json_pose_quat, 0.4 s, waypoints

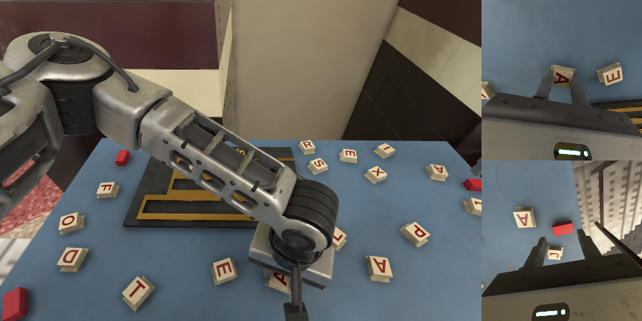R 475 -600 66, 0 0 -100, -6 -100 0, 59. L 251 -71 41, 1 0 -100, 35 94 0, 33. Base. Head 0 46. Camera 121 0 467, 70 0 -72, 0 -100 0
{"right": {"position": [0.475, -0.600, 0.066], "rotation": [0.001, 0.999, -0.032, -0.002], "gripper": 0.059}, "left": {"position": [0.251, -0.071, 0.041], "rotation": [0.002, 0.179, 0.984, 0.001], "gripper": 0.033}, "base": [0.000, 0.000, 0.000], "head": [0.000, 0.801]}

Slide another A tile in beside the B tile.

{"left": {"position": [0.315, -0.061, 0.073], "rotation": [-0.002, 0.316, 0.949, 0.000], "gripper": 0.022}}
